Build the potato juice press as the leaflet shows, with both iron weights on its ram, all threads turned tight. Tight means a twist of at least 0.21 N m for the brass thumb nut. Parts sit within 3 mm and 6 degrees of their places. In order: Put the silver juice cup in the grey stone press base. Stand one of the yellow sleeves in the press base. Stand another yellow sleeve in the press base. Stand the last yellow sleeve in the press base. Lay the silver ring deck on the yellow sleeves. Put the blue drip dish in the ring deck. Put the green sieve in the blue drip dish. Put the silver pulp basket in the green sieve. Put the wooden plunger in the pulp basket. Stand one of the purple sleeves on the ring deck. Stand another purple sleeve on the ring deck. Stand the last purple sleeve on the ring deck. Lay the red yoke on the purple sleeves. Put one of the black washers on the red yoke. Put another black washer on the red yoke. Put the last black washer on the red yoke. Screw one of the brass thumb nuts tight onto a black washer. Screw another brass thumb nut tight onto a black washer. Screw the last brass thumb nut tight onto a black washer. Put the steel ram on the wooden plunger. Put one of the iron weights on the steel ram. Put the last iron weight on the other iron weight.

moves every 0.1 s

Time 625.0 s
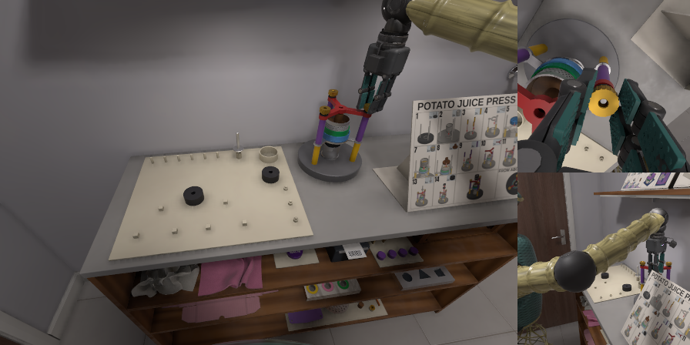C541 R578573402500600500545500410026e652536310 E497541

R498500500500552499500
R498500500500552499500e499494498
R498500500500551500500
R498500500500551500500
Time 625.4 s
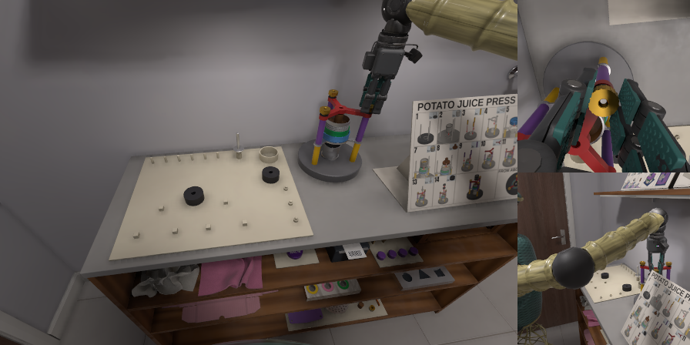C541 R578573402500600500469500405026e651534308 E497541

R498500501500551500500e498493498
R498500501500551500500
R498500501500551500500e498493499
R498500501500552500500
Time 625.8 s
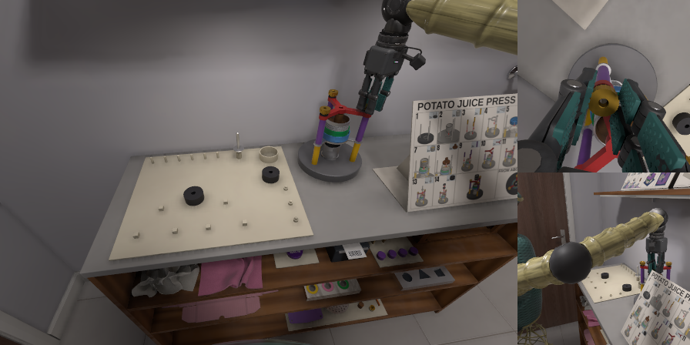C541 R578573402500600500412500452026e651530307 E497541

R498500501500552500500e497491498
R498499500500538500500
R498499500500518500500
hold
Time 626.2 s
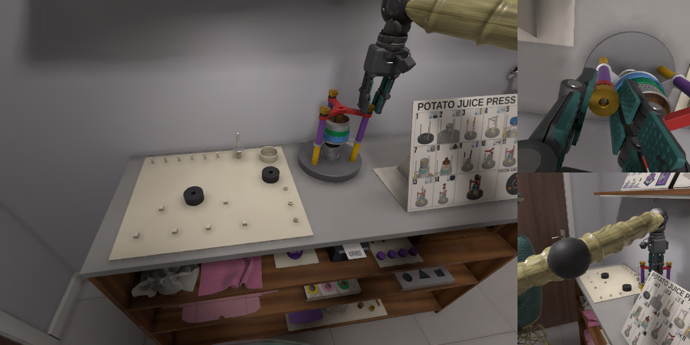C541 R578573402500600500400500503026e650527306 E497541

hold
R498499500500501500514
hold
hold
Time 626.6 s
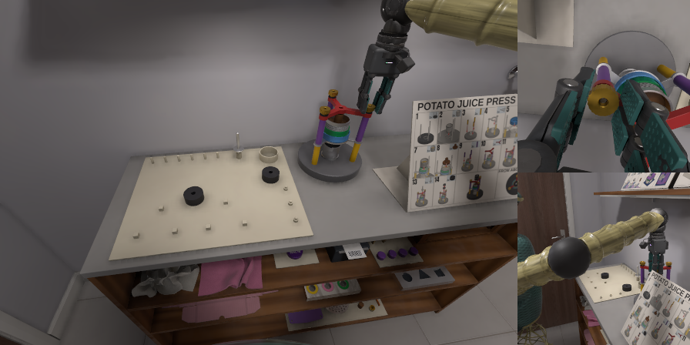C541 R578573402500600500400500504038e650527307 E497541

hold
hold
hold
hold
R499489498
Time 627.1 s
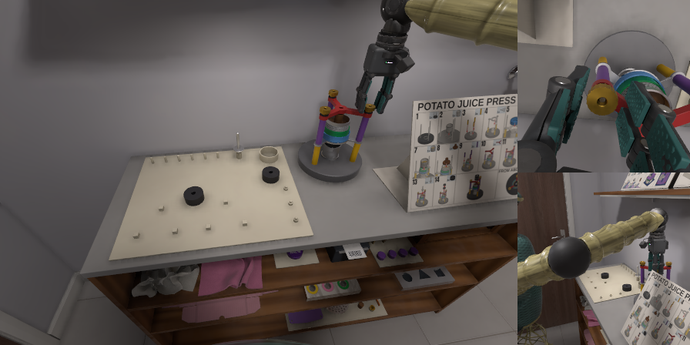C541 R578573402500600500400500505040e650527307 E497541

R497481494501500500500e501496496
R491481481502499500500e506497490
R486488467503499500500e512498483
R481494457505499500500e515500479
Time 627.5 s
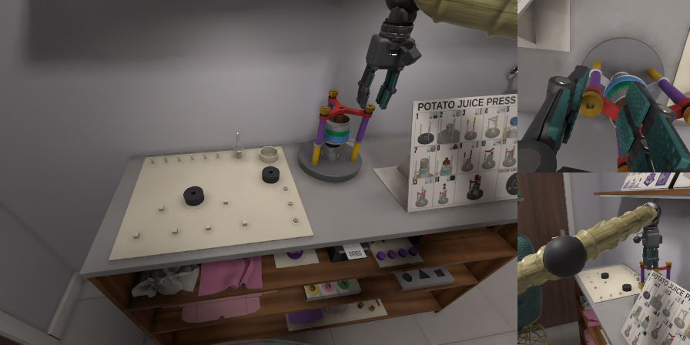C541 R575567394500600503400500504040e652526302 E497541

R476499454506498500497e514501480
R467506462506497499497e507499489
R457510473508497500500e497495500
R451515488508497500500e488492511
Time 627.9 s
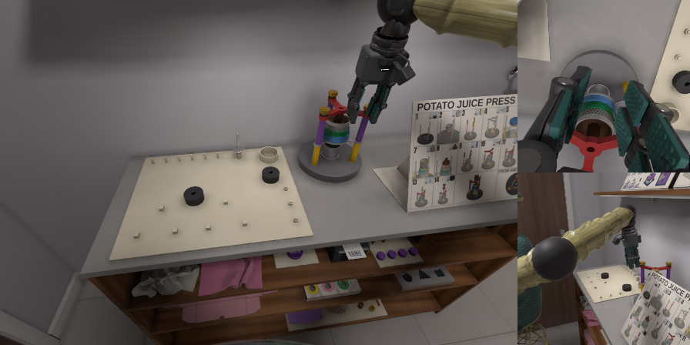C541 R561568379500599514400500501037e655525297 E497541

R449516500508497500500e481490520
R448518510509497501500e475489525
R449519514509497501500e473490527
R450518515509497501500e470491529
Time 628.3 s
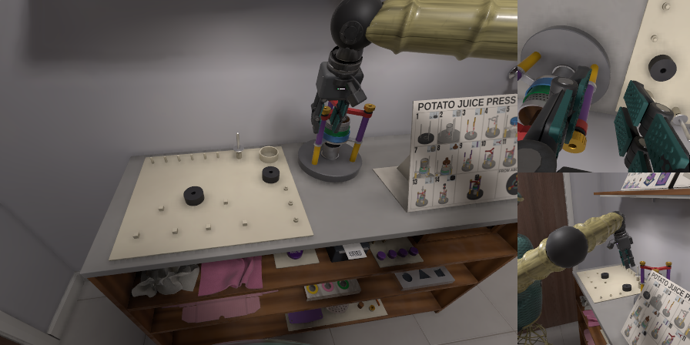C541 R540576381500596527400501496037e645520307 E497541

R449518516509497501497e468492529
R449519517509497501500e466493529
R450519516509497501500e466495529
R450518516509497502500e464496528
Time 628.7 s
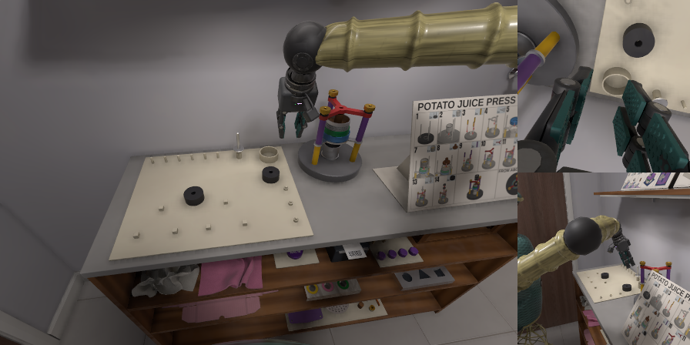C541 R518583388498592539400501492034e630516320 E497541

R449519516509497502500e462498528
R450519517510497501500e459500528
R450519517510496501497e459502527
R453521518509497502500e461505525
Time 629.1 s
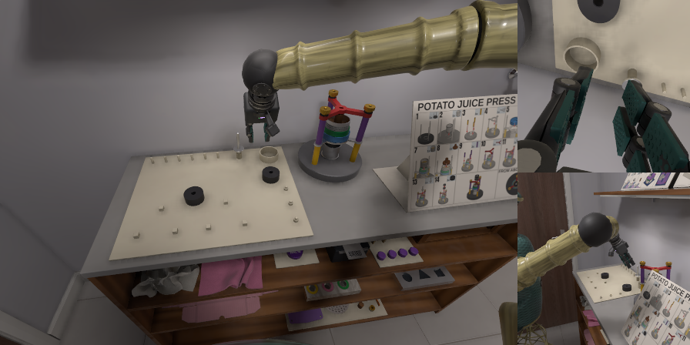C541 R497591394495586550401501488034e612516332 E497541

R458524519507497502500e463508524
R469524519505498501500e471511520
R482521516504499501500e482511514
R493512510e493508507
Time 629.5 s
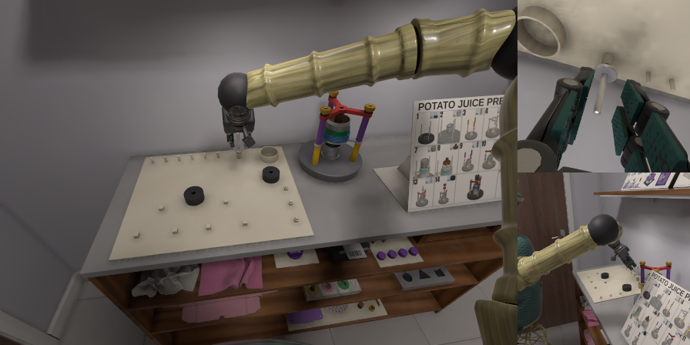C541 R484601402492582556401500486031e600519340 E497541

hold
hold
R499500500
hold
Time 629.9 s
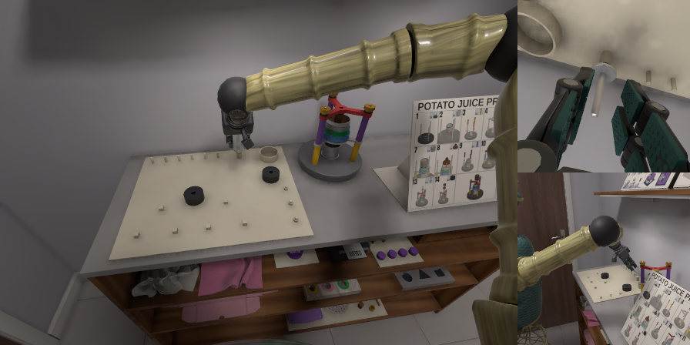C541 R483602403491582557401500485031e599520341 E497541

hold
R501500500
R501501501
hold
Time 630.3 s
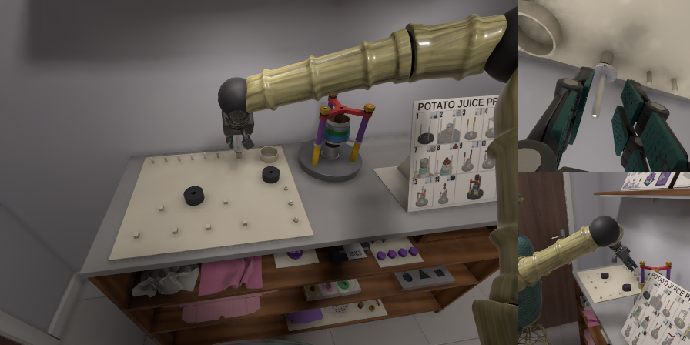C541 R483602403491582557401500485031e599520341 E497541

hold
hold
R500506503
R500514508
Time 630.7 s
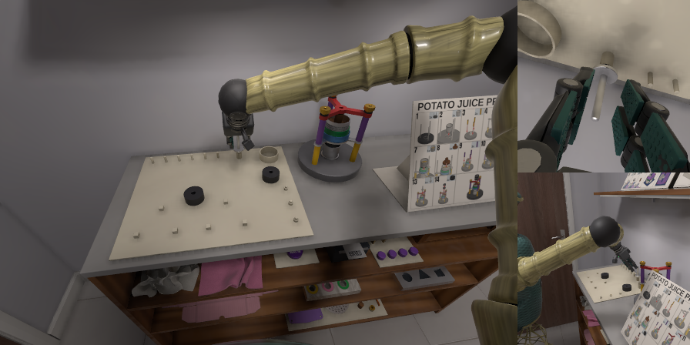C541 R483604404491582557401500485031e599521341 E497541

R499518511
R498518511e496512508
R498515510e497512507
R499512508
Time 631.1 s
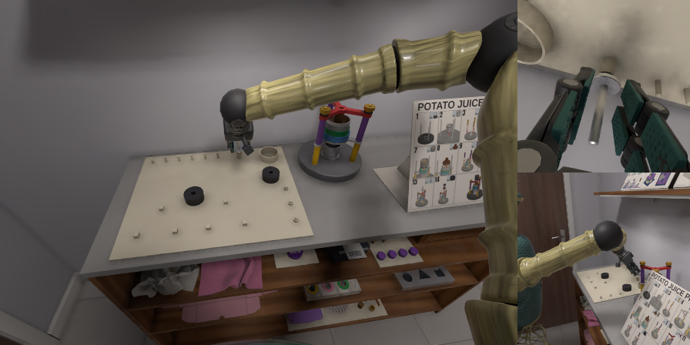C541 R483611409491582557401500485031e597525344 E497541

R499507504
hold
R500499500
R500500500500500500469
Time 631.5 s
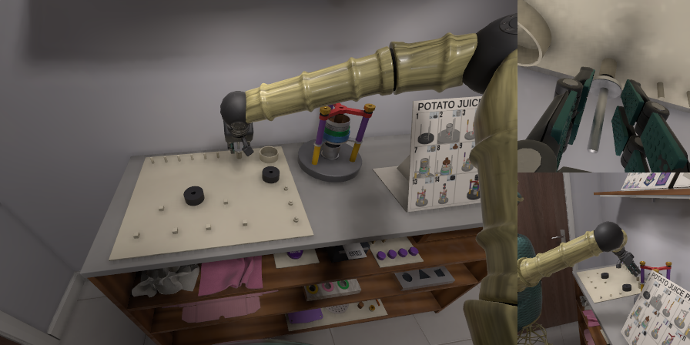C541 R483613410491582557401500485031e597526345 E497541

R500500500
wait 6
R500499499
hold
hold
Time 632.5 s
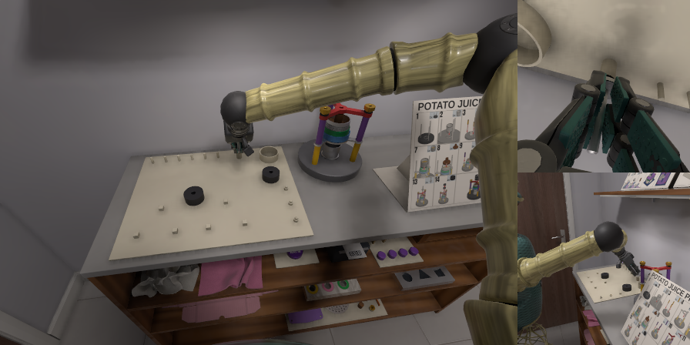C541 R483613409491582557401500485009e597526345 E497541

hold
R499484499
R500469499e503487493
R503460499e507484490
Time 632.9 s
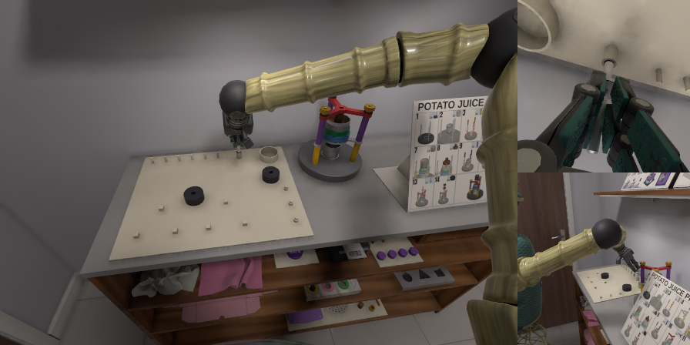C541 R483604409491582557401500485009e598523343 E497541

R508460500e510484488
R515460499e517484484
R523461498e523485481
R530461498e528488479
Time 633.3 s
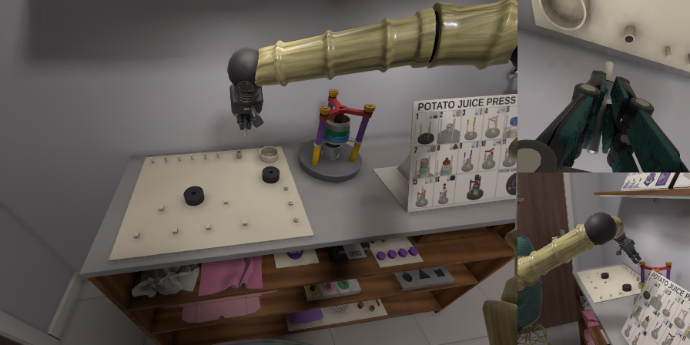C541 R491587409491582557401500485009e605517336 E497541

R535462499e531490478
R538464498500501500500e532492477
R540465498e533494475
R541465497e532496475
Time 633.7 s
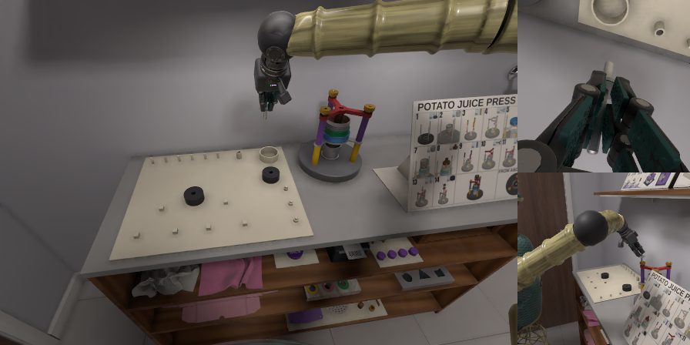C541 R507572408491582557401499486009e619513326 E497541

R542465497e531497474
R543467498500501499500e530498474
R545470498e530503475
R547475498500501500500e532506474
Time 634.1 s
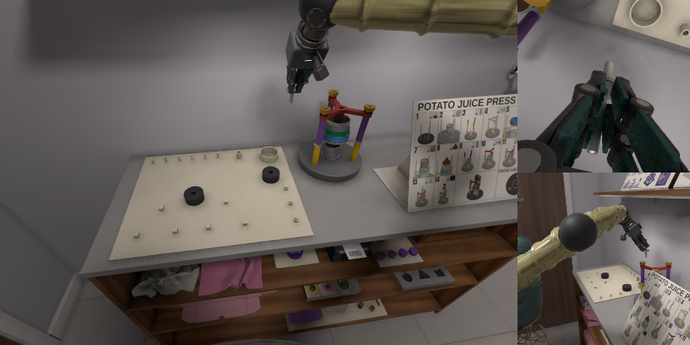C541 R527558407492582557401500487009e633513315 E497541

R550480497e533509473
R552487497e533514474
R553493497e533517474
R551498497e530518475
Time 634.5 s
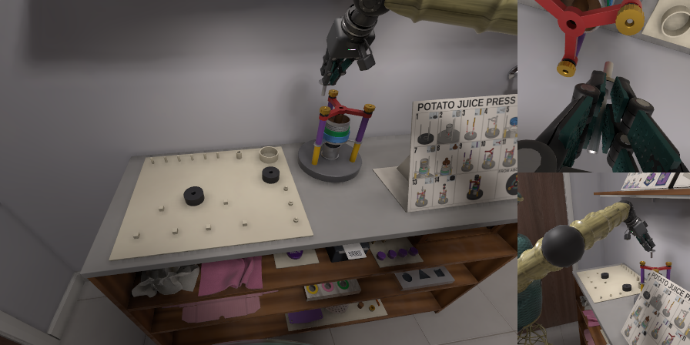C541 R549554406492582557401499487009e648519303 E497541

R546502497e526518477
R531510498e518516485
R517515500e511512493
R506511500
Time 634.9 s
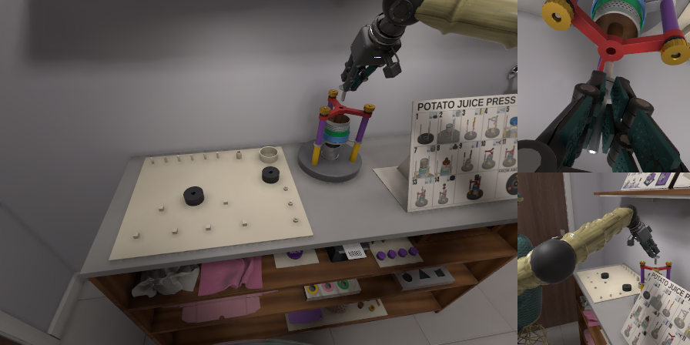C541 R562558406492582557401500487009e657526296 E497541

hold
hold
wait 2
R499500500
R499500500
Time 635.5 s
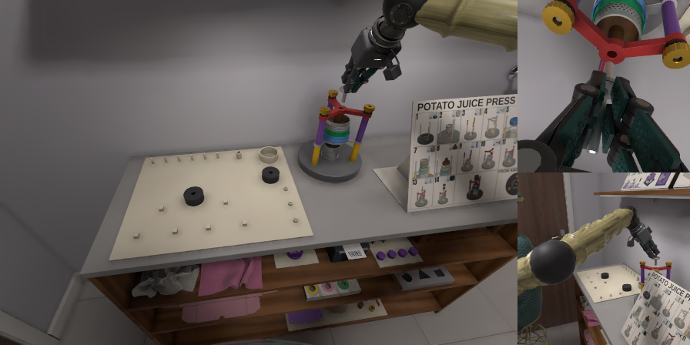C541 R562559406492582557401500487009e657527296 E497541

R498500501
hold
hold
R500500499
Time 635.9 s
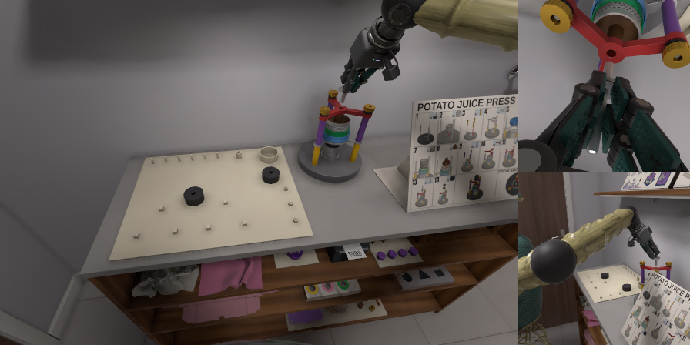C541 R561559406492582557401500487009e657527296 E497541

hold
R500502499499500501500
R500506499497500502500
R500510499497500502500
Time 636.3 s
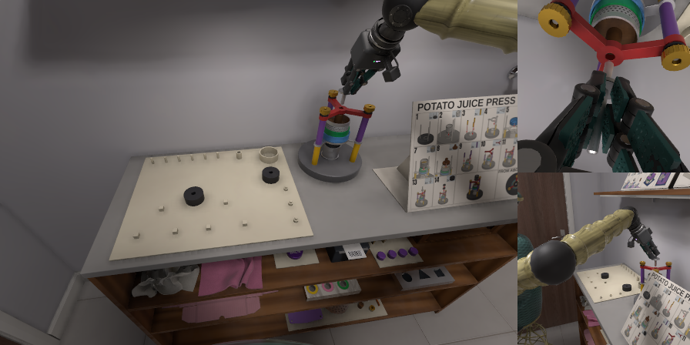C541 R562560406491583555401498487009e657527296 E497541

R500512499
R499512499
R498512499
R498510499
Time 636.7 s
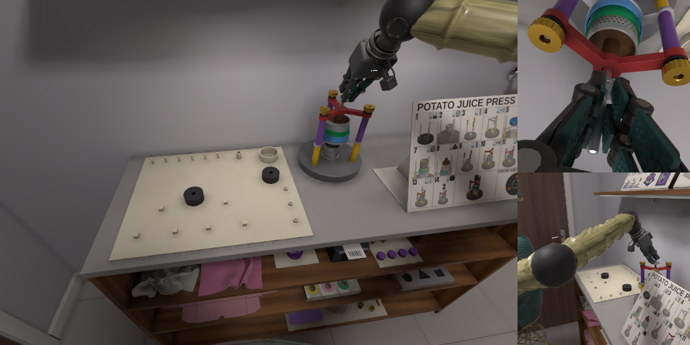C541 R561566405491583555401497487009e658529296 E497541

hold
hold
hold
R499501500499500500523
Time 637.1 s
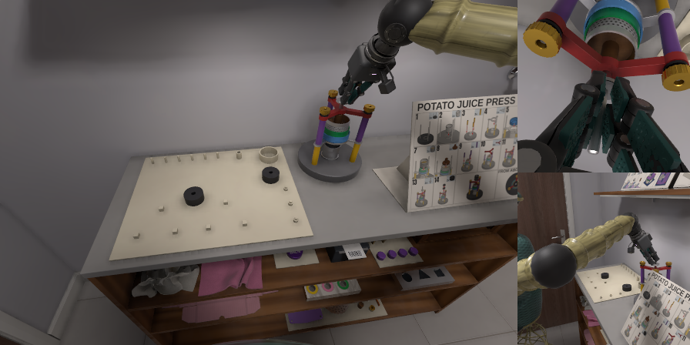C541 R561567405491583555401497487009e658529296 E497541

hold
hold
hold
hold
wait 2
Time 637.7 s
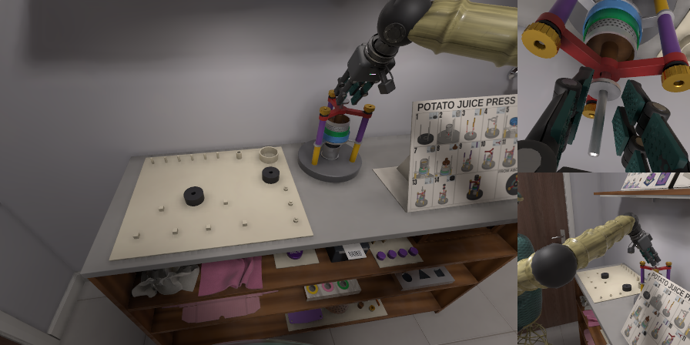C541 R561567405491583554401497487032e658529297 E497541

hold
R500499500
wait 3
R501488492500500499500e501499496
R501477485500500497500e502495493
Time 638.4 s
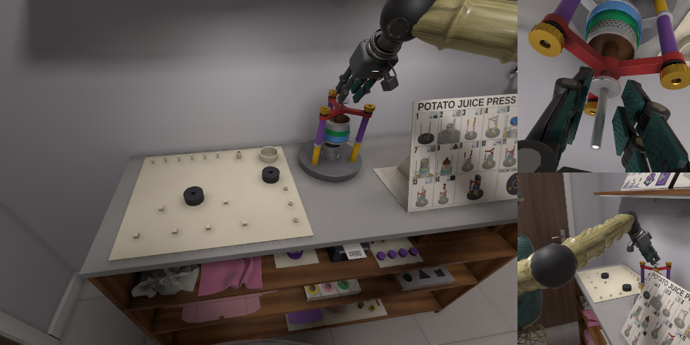C541 R562563403492584554401498487032e658529296 E497541

R497475482
R490480483501500499506
R481489485
R474495487500500500508
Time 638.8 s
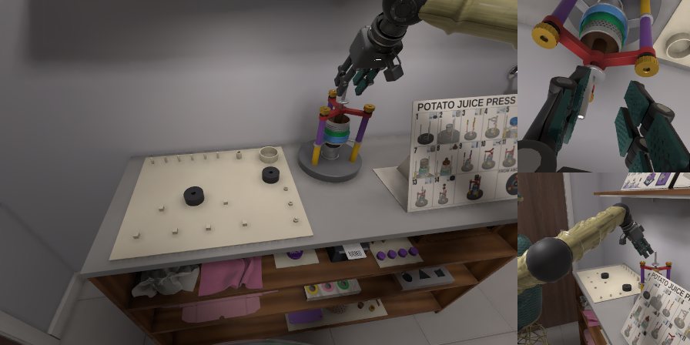C541 R557557396493583555401500487041e657525294 E497541

R471500488
R471504489500499500507e489493510
R468512488e488495513
R463522486500499500506e485493517
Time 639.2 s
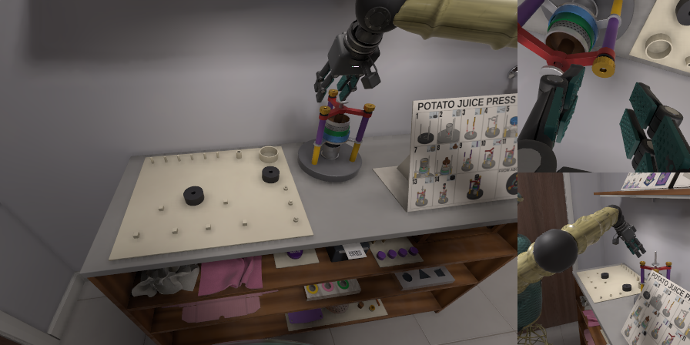C541 R543560391492583555401500487052e652521298 E497541

R460528486501499500500e483493519
R461532485501500500506e482494520
R463535486e480495521
R465537487500499500505e479498523
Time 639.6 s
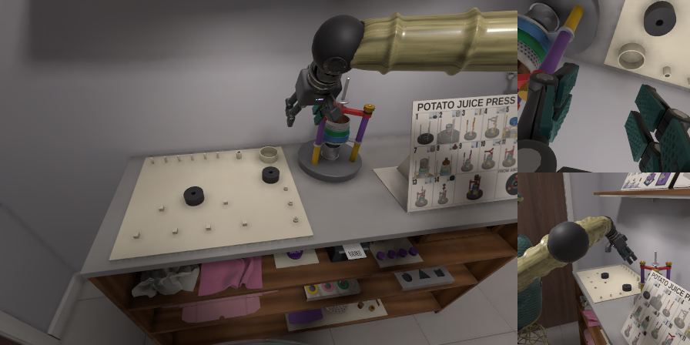C541 R527574385493582556401500486063e644518307 E497541

R466537487e479500523
R467538487501499501505e478501524
R470539489e477504525
R475540491e479507525
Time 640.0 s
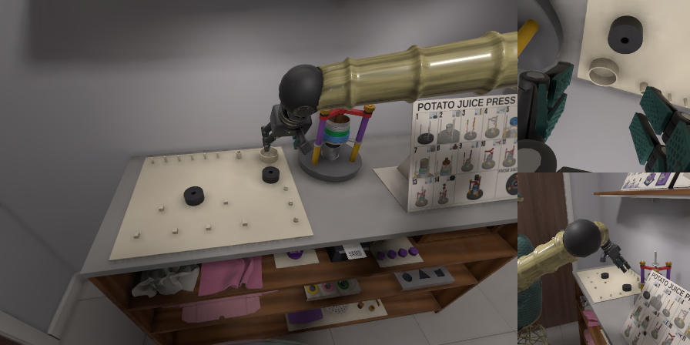C541 R515589380492582557401500485070e634518318 E497541

R484534494e484509519
R492527497e492508512
R497528501e495512511
R498531505e496514512
